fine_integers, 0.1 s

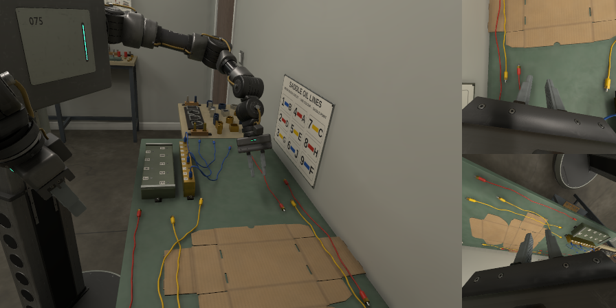R 442 -324 1188, 14 38 -91, -94 34 0, 26. L 642 223 1014, 35 -39 -85, -92 -29 -25, 27. Base. Camera 791 -626 1496, -25 86 -44, 94 32 9
44170,-32418,118833,-15912,22754,3372,2582,64167,22321,101385,23132,-18114,8221,2679,0,0,0

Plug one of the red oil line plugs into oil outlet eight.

44171,-32395,118853,-15913,22752,3378,2582,66637,22509,100900,25550,-13888,7803,2979,1,0,3
